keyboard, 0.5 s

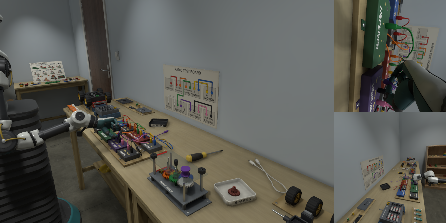R -257 471 1066, 77 57 -29, 40 -7 92, 1, tips 19 35 106, 19 56 107, 7 46 62, -10 43 56, -22 42 51. Base. Camera 533, -1 31 95, 100 3 0

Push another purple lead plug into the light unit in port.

> f1 x1 thumb 0 9 -7 index 3 -9 -8
